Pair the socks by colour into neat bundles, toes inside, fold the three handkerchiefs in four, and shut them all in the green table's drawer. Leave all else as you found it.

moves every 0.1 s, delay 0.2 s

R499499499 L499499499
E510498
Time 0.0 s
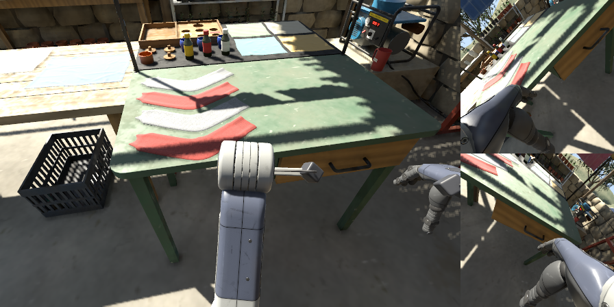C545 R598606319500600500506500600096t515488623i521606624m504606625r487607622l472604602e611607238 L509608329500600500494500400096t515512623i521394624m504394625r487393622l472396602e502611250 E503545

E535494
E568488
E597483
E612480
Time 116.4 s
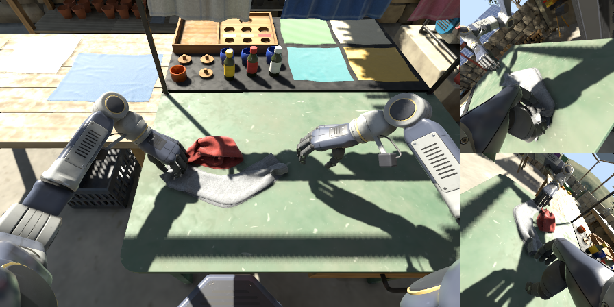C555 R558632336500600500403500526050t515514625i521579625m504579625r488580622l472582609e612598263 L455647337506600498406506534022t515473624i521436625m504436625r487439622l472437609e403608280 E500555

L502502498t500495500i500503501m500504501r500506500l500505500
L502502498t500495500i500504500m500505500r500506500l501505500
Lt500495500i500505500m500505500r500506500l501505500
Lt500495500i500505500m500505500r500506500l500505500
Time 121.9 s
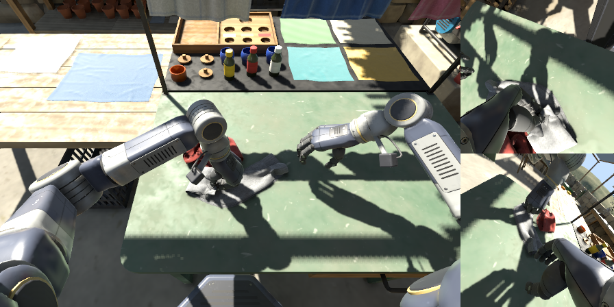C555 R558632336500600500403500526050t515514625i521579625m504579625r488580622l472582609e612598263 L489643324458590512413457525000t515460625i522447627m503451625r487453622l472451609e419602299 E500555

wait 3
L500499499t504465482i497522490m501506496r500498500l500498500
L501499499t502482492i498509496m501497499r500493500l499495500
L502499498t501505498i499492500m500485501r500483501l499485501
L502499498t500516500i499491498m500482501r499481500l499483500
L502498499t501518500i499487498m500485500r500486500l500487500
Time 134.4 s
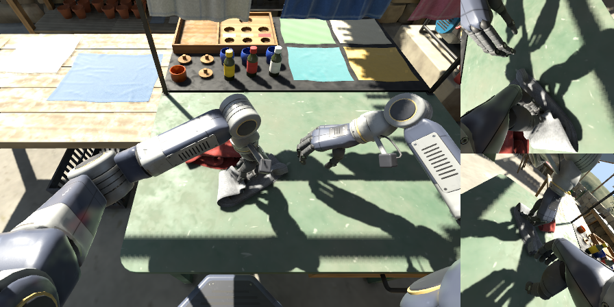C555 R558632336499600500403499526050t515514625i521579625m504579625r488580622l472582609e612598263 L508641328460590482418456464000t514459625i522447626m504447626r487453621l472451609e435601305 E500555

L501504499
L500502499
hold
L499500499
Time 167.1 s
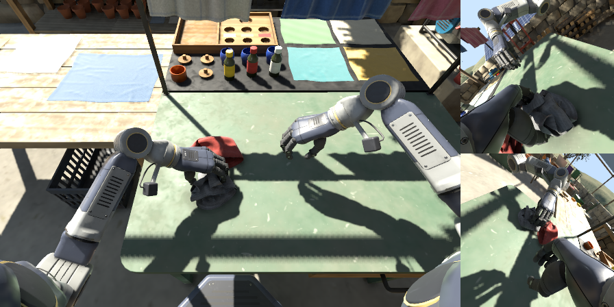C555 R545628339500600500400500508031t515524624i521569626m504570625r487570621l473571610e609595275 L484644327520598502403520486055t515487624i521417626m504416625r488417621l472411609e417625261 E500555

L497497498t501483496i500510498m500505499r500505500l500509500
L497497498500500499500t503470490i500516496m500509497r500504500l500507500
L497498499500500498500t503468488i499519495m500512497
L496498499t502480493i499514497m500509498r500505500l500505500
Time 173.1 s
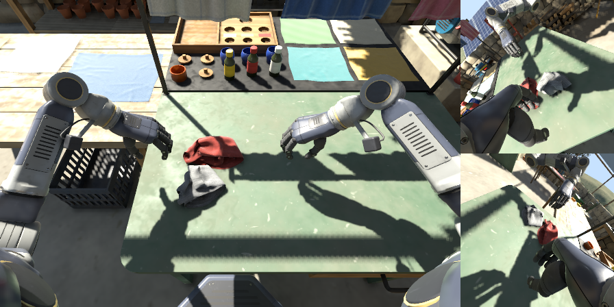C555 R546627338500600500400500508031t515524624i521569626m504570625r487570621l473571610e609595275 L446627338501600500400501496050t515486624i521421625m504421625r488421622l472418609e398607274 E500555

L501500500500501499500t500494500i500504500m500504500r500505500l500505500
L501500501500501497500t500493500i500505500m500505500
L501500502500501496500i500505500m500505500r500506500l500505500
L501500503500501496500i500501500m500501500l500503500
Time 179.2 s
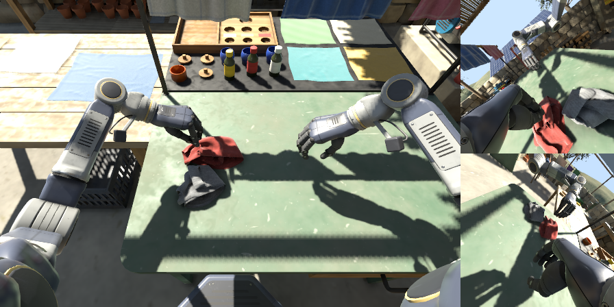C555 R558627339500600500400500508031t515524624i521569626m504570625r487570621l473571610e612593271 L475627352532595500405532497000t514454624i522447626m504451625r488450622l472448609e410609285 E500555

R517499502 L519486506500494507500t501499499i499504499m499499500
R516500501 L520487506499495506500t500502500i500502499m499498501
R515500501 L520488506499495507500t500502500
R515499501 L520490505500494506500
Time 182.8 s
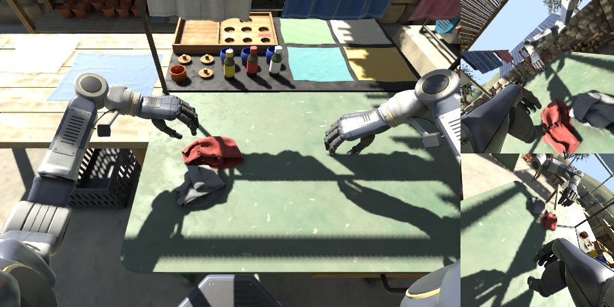C555 R575628341500600500400500508031t515524624i521569626m504570625r487570621l473571610e614591269 L467622352544590502410544495031t515476624i521431626m504431625r488430621l473429610e407609283 E500555

L481519493500504489500
L484520494500503489500
L488521495500503490500
L493522495500502491500
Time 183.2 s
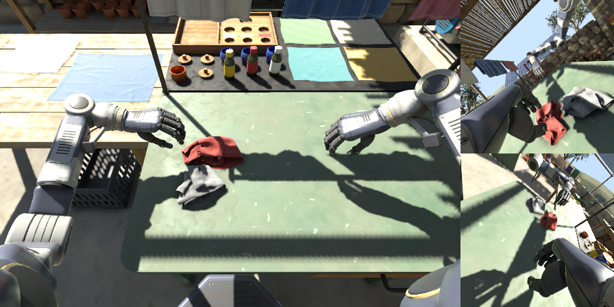C555 R575628341500600500400500508031t515524624i521569626m504570625r487570621l473571610e614591269 L457630349561579499421561501030t515476624i521431626m504431625r488430621l473429610e409613278 E500555

L497521496499501491500
L504522497499500493500
L511521497500500494500
L515514498
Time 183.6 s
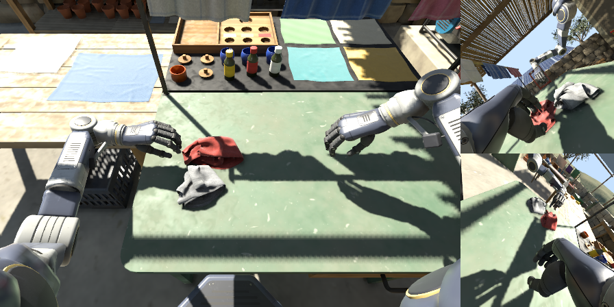C555 R575628341500600500400500508031t515524624i521569626m504570625r487570621l473571610e615591269 L457640348571570497430571502030t515476624i521431626m504431625r488430621l473429610e412615279 E500555

L517505499e503502501
R500499499 L517501499
L516500499500500500500
L510500499
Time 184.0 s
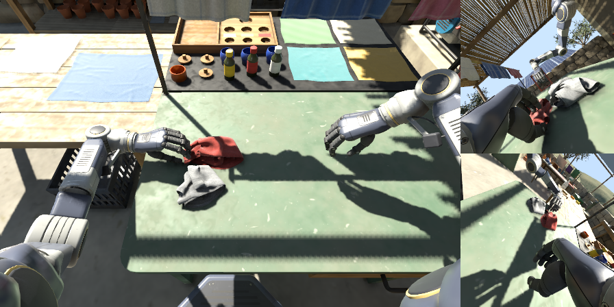C555 R575627341500600500400500508031t515524624i521569626m504570625r487570621l473571610e614590269 L464643347573568497432573502029t515475624i521431626m504431625r488430621l473429610e414617278 E500555

Lt500501500
L500499499
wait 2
L500500499500500503500
L501500499500500507500
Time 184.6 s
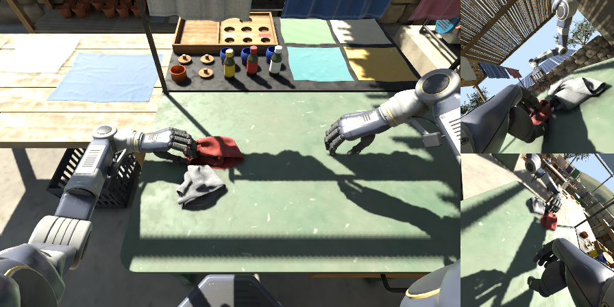C555 R575627341500600500400500508031t515524624i521569626m504570625r487570621l473571610e614590269 L467643347573568497432573502030t515475624i521431626m504431625r488430621l473429610e415617278 E500555

L502500498501500510500t499502501
L503500498501500512500
L503500498500500514500
L503500498500500514500
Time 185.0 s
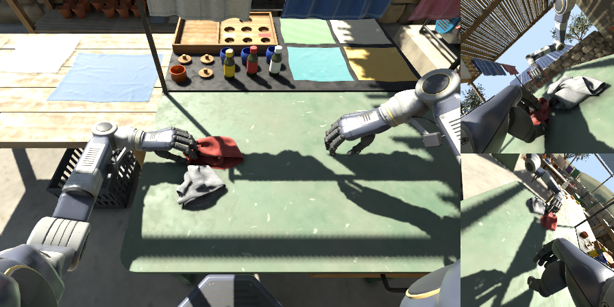C555 R575627341500600500400500508031t515524624i521569626m504570625r487570621l473571610e614590269 L467644347567575498425567502029t515474624i521431626m504431625r488430621l473429610e414617277 E500555

L503500498501500513500t500504500
L503501498501500512500
L502501499501500511500t501505500
L501500499500500509500e495495503
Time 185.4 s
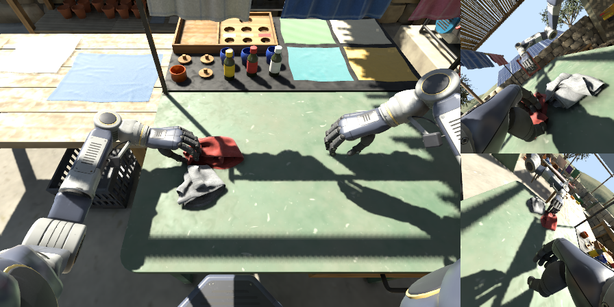C555 R575627341500600500400500508031t515524624i521569626m504570625r487570621l473571610e614590269 L468644347547588498412547503028t514474624i521431626m504431625r488430621l473429610e412617277 E500555

L501500499t501505501
hold
hold
hold
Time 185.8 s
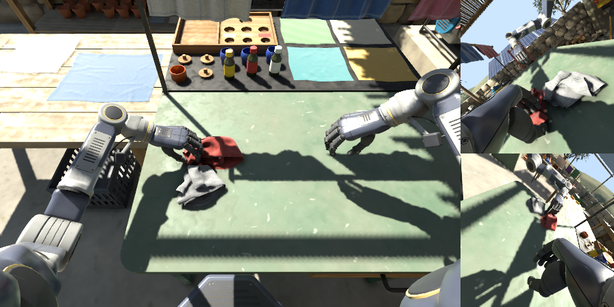C555 R575627341500600500400500508031t515524624i521569626m504570625r487570621l473571610e614590269 L468645347538593498407538503030t515476624i521431626m504431625r488430621l473429610e411615278 E500555

Lt500496500i500507499m500505500r500505500l500505500
L499500498i500507500
L499499498t500495500m500505500r500505500l500505500
Lt500495500i500505500m500505500r500505500l500506499
L499498499t500496500i500506500m500505500r500505500l500506500
Lt500496500i500506500m500505500r500505500l500506500
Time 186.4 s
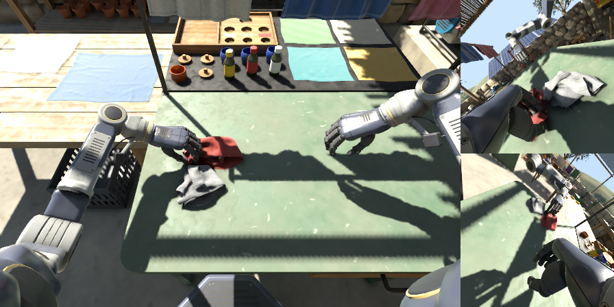C555 R575627341500600500400500508031t515524624i521569626m504570625r487570621l473571610e614590269 L468645347538593498408538503020t515472624i521437626m504436625r488435621l472434610e411615277 E500555

L499498499t500495500i500506500m500505500r500505500l500505500
L499498499t500495500i500507500m500505500r500505500l500506500
Lt500495500i500507500m500506500r500505500l500506500
L499499500t500495500i500507499m500506500r500505500l500506500
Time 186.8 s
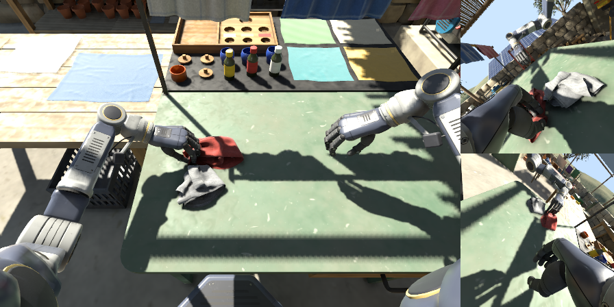C555 R575627341500600500400500508031t515524624i521569626m504570625r487570621l473571610e614590269 L468644347538592498408538503008t515467624i521444626m504442626r488442622l472441609e411615277 E500555

Lt500495500i500506498m500506500r500505500l501506500
L499499499t500494499m500506499r500505500l501505500
Lt500495499i500503499m500502499r500506500
Lt501481494i499509496m500505497
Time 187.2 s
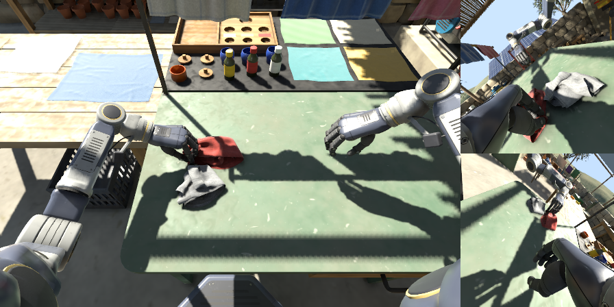C555 R575627341500600500400500508031t515524624i521569626m504570625r487570621l473571610e614590269 L468644347538592498408538503001t515465626i521450625m504448626r487448622l472449610e411615278 E500555

Lt503469487i498516493m501508496
Lt505461480i497521490m501511494
Lt505461480
hold
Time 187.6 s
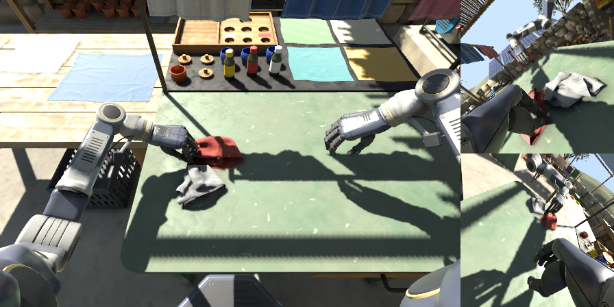C555 R575627341500600500400500508031t515524624i521569626m504570625r487570621l473571610e614590269 L468644347538592498408538503000t515464625i522451625m505450626r487453622l473451610e411615278 E500555

hold
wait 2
L500499499
L501496499
L503492500
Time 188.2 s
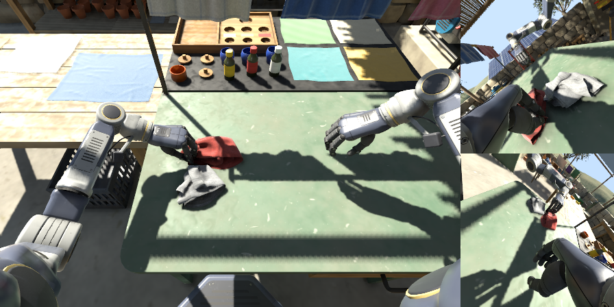C555 R575627341500600500400500508031t515524624i521569626m504570625r487570621l473571610e614590269 L468644347538592498408538503000t514462625i522451625m505450625r487453622l473451610e411615278 E500555

L504489501
L505487502
L507486502500500501500
L508486502500499502500
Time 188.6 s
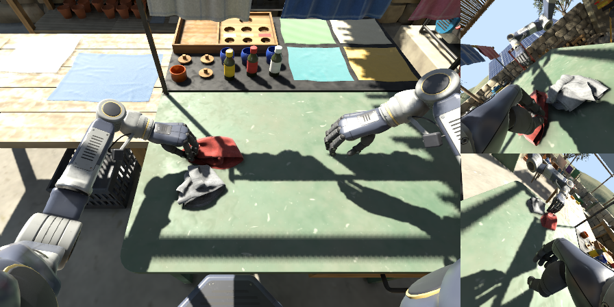C555 R575627341500600500400500508031t515524624i521569626m504570625r487570621l473571610e614590269 L469640347538592498408538503000t513461624i522451625m504449626r487453622l473451610e411614279 E500555

L508486503501499503500
L508487503501498503500
L507489503500498503500
L505492502500498503500
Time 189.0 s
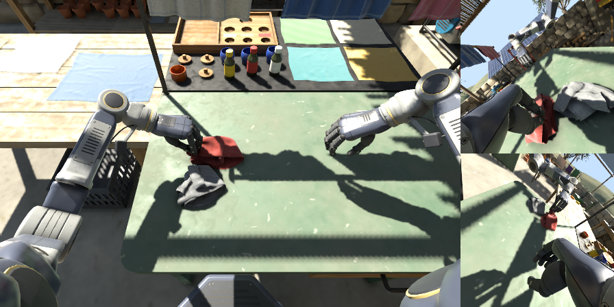C555 R575627341500600500400500508031t515524624i521569626m504570625r487570621l473571610e614590269 L472635349535594499406535502000t513461624i522451625m504449626r487453622l473451610e411613281 E500555

L503496500
L501498499
Lt507465482
hold
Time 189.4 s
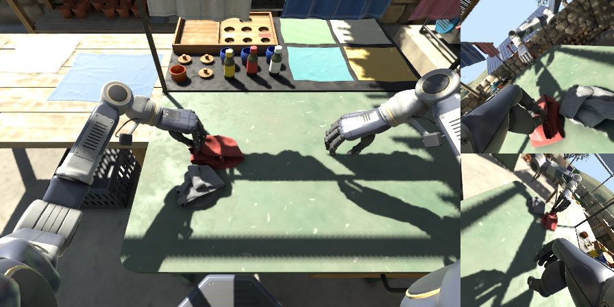C555 R575627341500600500400500508031t515524624i521569626m504570625r487570621l473571610e614590269 L475632350531595500405531499000t513461624i522451625m504449626r487453622l473451610e411611283 E500555

hold
hold
Lt507464482m500512494
hold
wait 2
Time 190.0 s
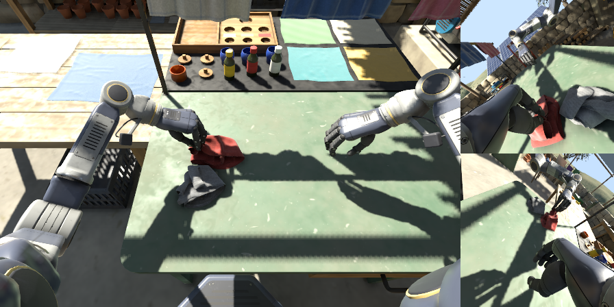C555 R575627341500600500400500508031t515524624i521569626m504570625r487570621l473571610e614590269 L475632350532595500405532499000t512460624i522451625m501450625r487453622l473451610e411611283 E500555

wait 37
Lm504512494
hold
hold
hold
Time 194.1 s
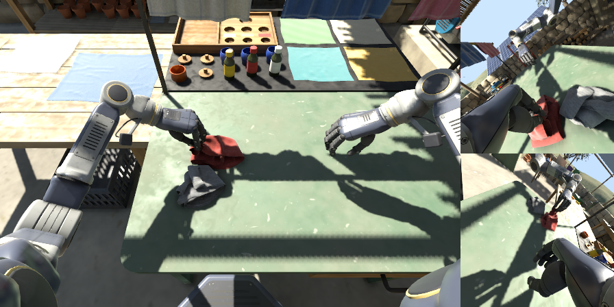C555 R575627341500600500400500508031t515524624i521569626m504570625r487570621l473571610e614590269 L475632350532595500405532499000t512459624i522452625m506448627r487453622l473451610e411611283 E500555

hold
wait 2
L503496500500500502500
L506493500500499503500e497493507
L509491500500498504500
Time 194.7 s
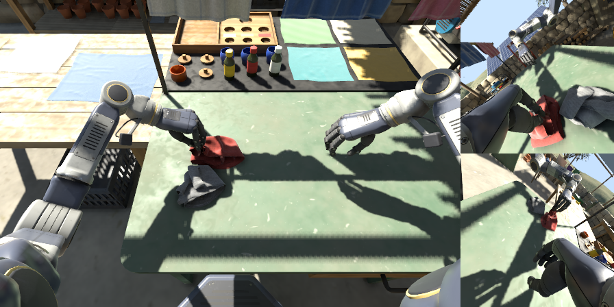C555 R575627341500600500400500508031t515524624i521569626m504570625r487570621l473571610e614590269 L475632350532595500405532499000t513459624i522452625m508448627r487453622l473451610e411611283 E500555

L510489501500497504500
L511489501500497504500
L512489501500497504500
L514490502500497505500
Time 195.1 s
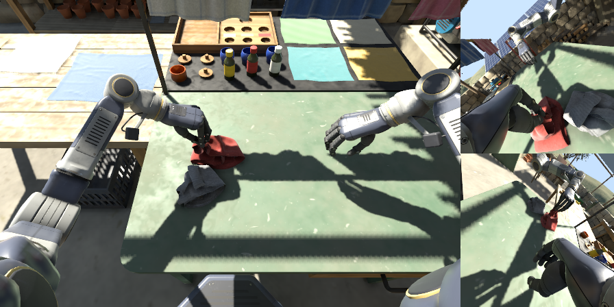C555 R575627341500600500400500508031t515524624i521569626m504570625r487570621l473571610e614590269 L478628351526597500404526497000t513458624i522452625m508447627r487453622l473451610e410608286 E500555

L516491502500497505500
L517492502500496505500
L518493503500495505500
L519493503500494505500
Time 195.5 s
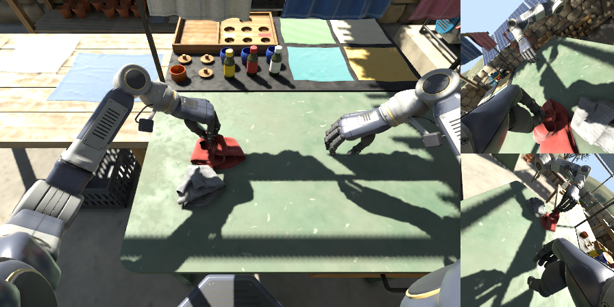C555 R575627341500600500400500508031t515524624i521569626m504570625r487570621l473571610e614590269 L484624352519598501402519492000t513458624i522452625m508447627r487453622l473451610e412605291 E500555

L521493503499494505500
L522495504499494505500
L522496504500494505500e512486516
L522497505500494505500
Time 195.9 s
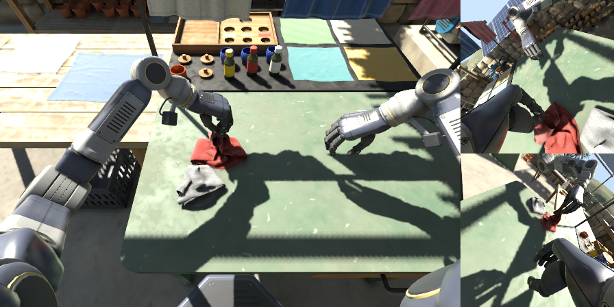C555 R575627341500600500400500508031t515524624i521569626m504570625r487570621l473571610e614590269 L493621354511599501402511484000t513458624i522452625m508447627r487453622l473451610e415601297 E500555

L521499505499494504500
L522502505499493504500
L522503506499493504500
L522505507499494504500
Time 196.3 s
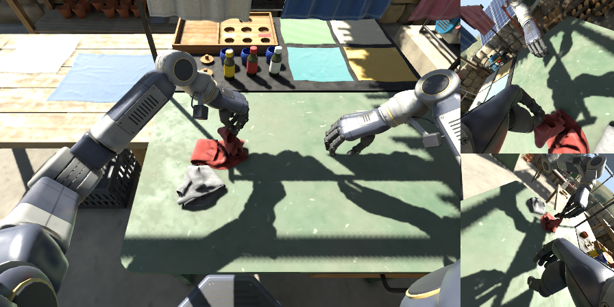C555 R575628341500600500400500508031t515524624i521569626m504570625r487570621l473571610e614591269 L503621356503600500403503475000t512458624i522452625m509447628r487453622l473451610e421596304 E500555

L521506507499494503500
L519507506500494503500
L518508506500494503500
L517509506499495502500
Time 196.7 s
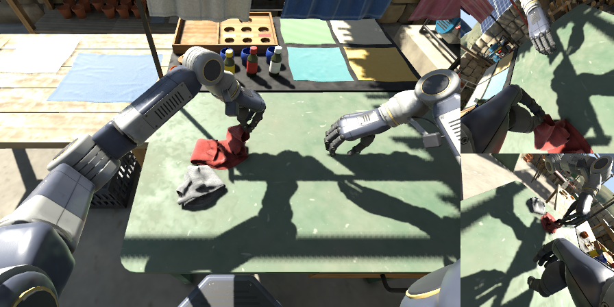C555 R575628341500600500400500508031t515524624i521569626m504570625r487570621l473571610e614591269 L513623359497600498406496465000t512458624i522451625m509447628r487453622l473451610e430593309 E500555

L515509505499495501500
L513509505500496501500
L512510505500496501500
L511511504500496501500e513497503
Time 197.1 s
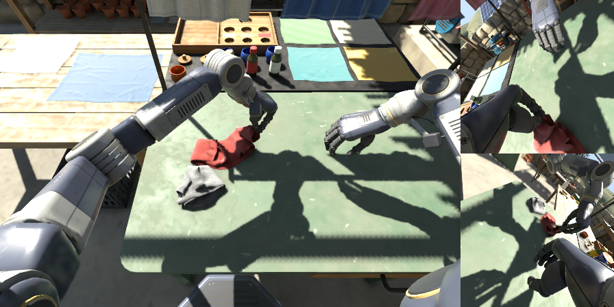C555 R575628341500600500400500508031t515524624i521569626m504570625r487570621l473571610e614591268 L520627362494600496410492458000t512458624i522451625m509447628r487453622l473451610e438591311 E500555

L510512504500497501500e512496503
L508511503500497501500
L507510502
L506510502500498500500
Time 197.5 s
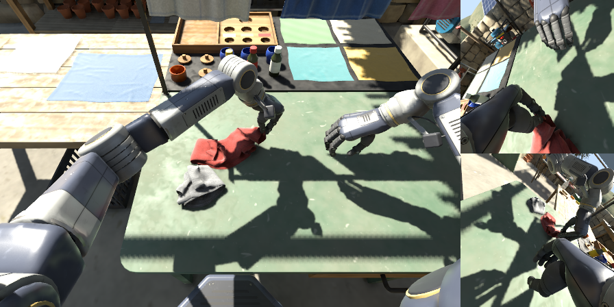C555 R575627341500600500400500508031t515524624i521569626m504570625r487570621l473571610e614590269 L526632365492600495412490453000t512459624i522451625m509447628r487453622l473451610e444589312 E500555

L505509502500498500500
hold
hold
hold
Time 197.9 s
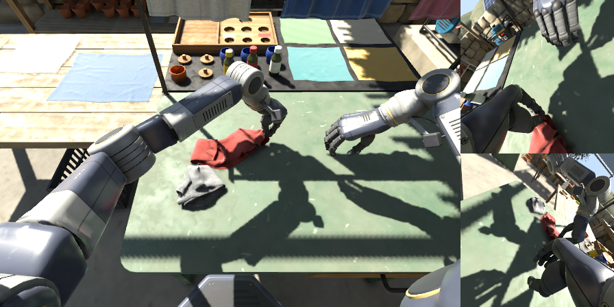C555 R575627341500600500400500508031t515524624i521569626m504570625r487570621l473571610e614590269 L529637366491599494414489450000t512459624i522451625m509447628r487453622l473451610e448590312 E500555

hold
hold
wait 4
R494499502500498500500t500493500i500507500m500507500r500507500l500508500 L495493497501501499500
R488499505500496500500 L489486495502503498500
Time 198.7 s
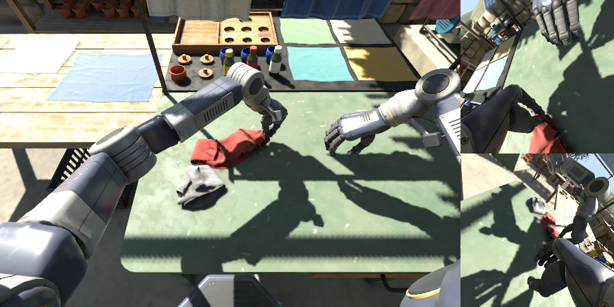C555 R575627341500600500400500508031t515524624i521569626m504570625r487570621l473571610e614590269 L529637367491599494414489450000t512459624i522451625m509447628r487453622l473451610e448590312 E500555

R483499507500495499500m500506500r500506500 L485483493502505497500
R481499508500494499500 L482481492502505496500
R479499508500493500500 L480481492502506495500
R477499509500493500500e491494521 L479483491501507495500
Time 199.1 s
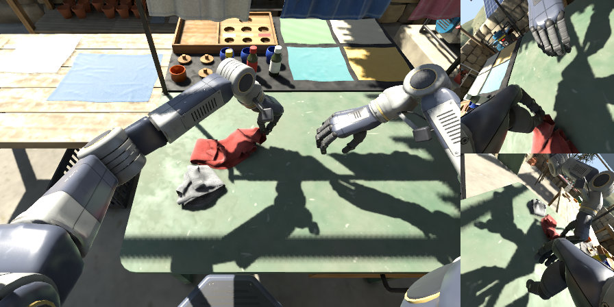C555 R569627344501600500400501501044t515517624i521576626m504577625r487577621l473579610e612590275 L523630364495600498411495456000t512459624i522451625m509447628r487453622l473451610e440592311 E500555

R476500510500492500500e490493522 L477487491502508495500
R475500510501492500500 L475490491502508494500
R474500510501492500500 L475491491501508494500
R475500510500492500500 L474491491501509494500
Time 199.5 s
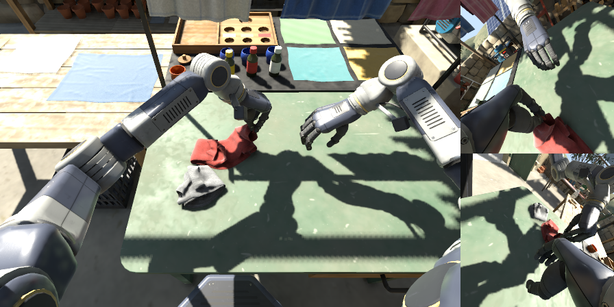C555 R559628349500600500401500489044t515517624i521576626m504577625r487577621l473579610e607588284 L514624361504600501406504466000t512458624i522451625m509447628r487453622l473451610e429596307 E500555

R476500510500492500500 L474494491501509494500e480507488
R476500509500493500500 L475495492502508494500
R478501508500494500500 L477496493501508494500
R481501507501494500500 L479497494500507495500
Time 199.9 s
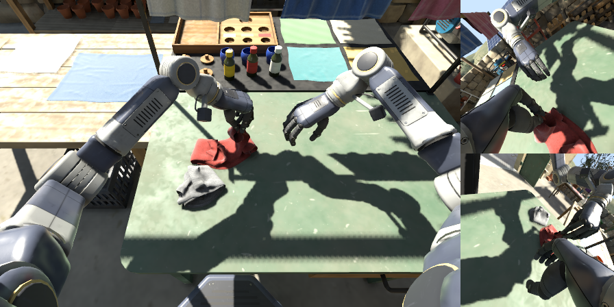C555 R548628354500600500403500477044t515517624i521576626m504577625r487577621l473579610e601586293 L503622357513599503403514479000t512458624i522452625m509447628r487453622l473451610e420600301 E500555

R484500506501495500500 L482499494500506496500
R487500504500496500500 L486498496501505496500
R492500502 L492499497
hold
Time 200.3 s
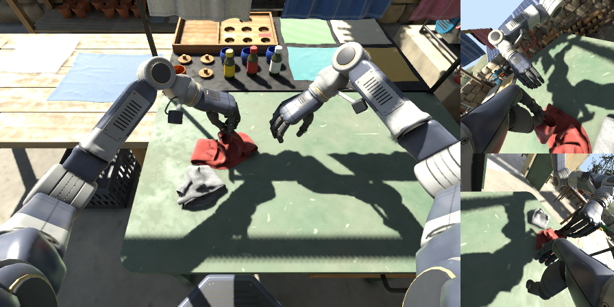C555 R541629357500600500405500469044t515517624i521576626m504577625r487577621l473579610e595585299 L496621355521598502403521489000t512458624i522452625m509447628r487453622l473451610e417603296 E500555

hold
hold
hold
hold
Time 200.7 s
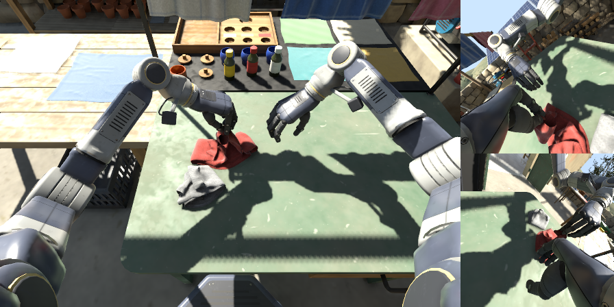C555 R540629357500600500405500469044t515517624i521576626m504577625r487577621l473579610e594585300 L495621355521598502403521489000t512458624i522452625m509447628r487453622l473451610e416603296 E500555

hold
R491498500501499498500t500504500i500496500m500496500r500496500l500498500e497494505 L494500497500501498500
R482497501502499495500t500507499i500496499m500498499l500496499 L488501495500502497500
R475496503503499493500t500503500i500497500m500497500r500497500l500499500 L482503495500503496500
R472497503503499492500t500507499i500496499m500498499r500499500l500498500 L479505494501503495500
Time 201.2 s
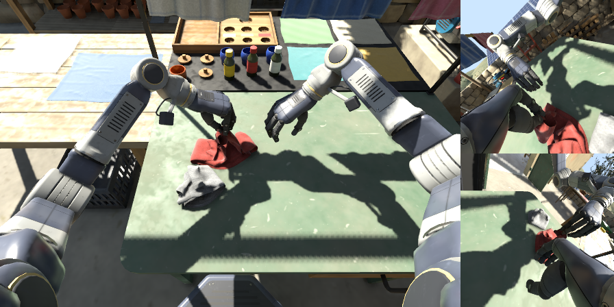C555 R538628357503600501405503468041t515519624i521574626m504575625r487575621l473578610e594583300 L493621355523597502403523490000t512458624i522452625m509447628r487453622l473451610e416603295 E500555

R471498502503500491500t501515497i500492498m500496499 L478507494501502495500
R472499502504500491500t500501500i500499500m500499500 L478507494500502495500e492506487
R473500502504499490500t500494501i500503501m500500501 L477508494500503495500
R474501501504500490500t499490502 L477510494500503494500
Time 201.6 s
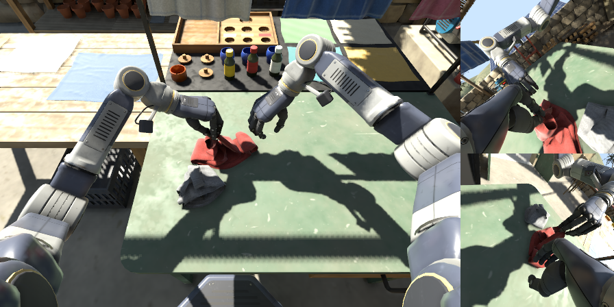C555 R525628359517598506407518468023t516531622i521567624m504571624r487573621l473576609e585579308 L484624352531595502405531494000t512458624i522452625m509447627r487453622l473451610e412608288 E500555

R476503500504500490500e477487514 L478511495500502494500
R478504500504500490500e477488512 L479512496500502495500
R481504501504500490500 L481512496500502496500
R484505500503500491500 L484512496500502496500
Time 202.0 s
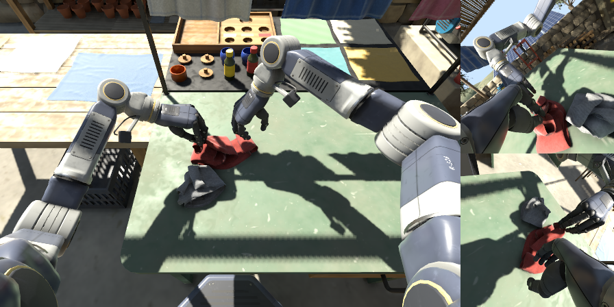C555 R515629360533594511411535469036t515522624i521572625m504572625r487573621l473575610e575574314 L474629350539592501408539498000t512459624i522452625m509447627r487453622l473451610e411612282 E500555

R488505499503500493500 L487511497500501497500
R492504499502500494500 L490509498500501497500
R496502499501500497500 L495505498
hold
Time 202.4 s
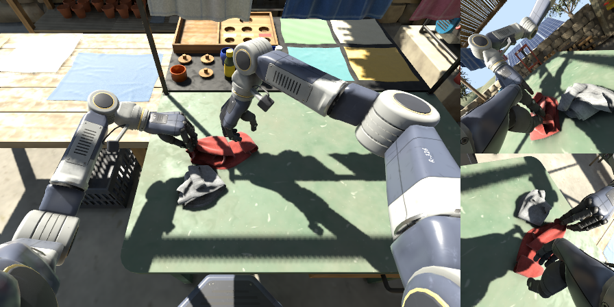C555 R510631361543589515416545471036t515521624i521572625m504572625r487573621l473575610e569573316 L469633349543590500410543499000t512459624i522452625m509447627r487453622l473451610e411613279 E500555

hold
hold
hold
hold
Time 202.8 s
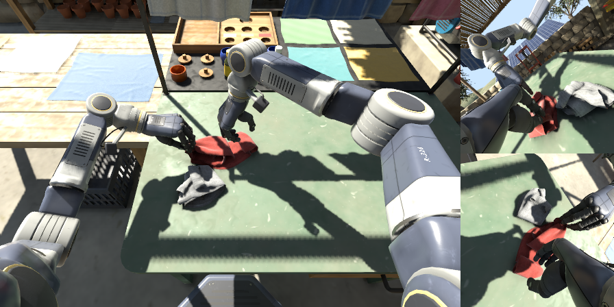C555 R509631361544588515417547471036t515521624i521572625m504572625r487573621l473575610e567572316 L468634349544590500410544500000t512459624i522452625m509447627r487453622l473451610e410614279 E500555

R502500498 L501499500
hold
L501499499
hold
hold
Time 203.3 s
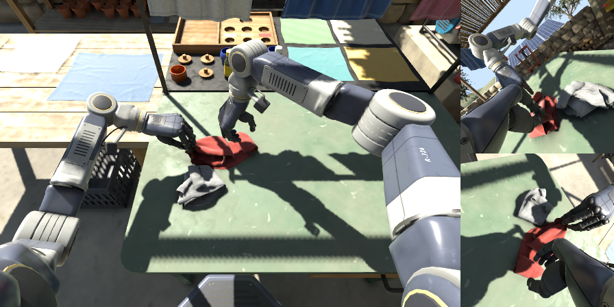C555 R509631361544588515417547471036t515521624i521572625m504572625r487573621l473575610e567573316 L468634349544590500410544500000t512459624i522452625m509447627r487453622l473451610e411614279 E500555

R500503499
R499506500
R498509500
R498511501
R499512500
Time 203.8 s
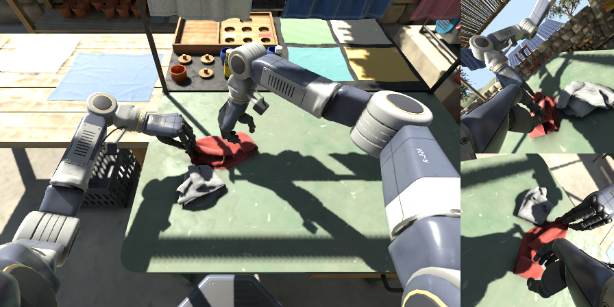C555 R509634361544588515417547471036t515521624i521572625m504572625r487573621l473575610e566574316 L468634349544590500410544500000t512459624i522452625m509447627r487453622l473451610e411614279 E500555

R500512499
R501512500
R501512500
R500510499
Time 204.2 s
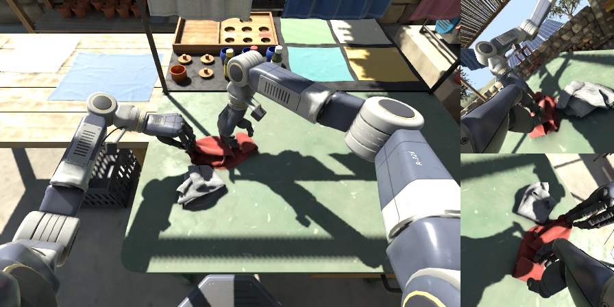C555 R508640362545588515417547471036t515521624i521572625m504572625r487573621l473575610e565577316 L468634349544590500410544500000t512459624i522452625m509447627r487453622l473451610e411614279 E500555

R500507499
R501503499
R501501499
hold
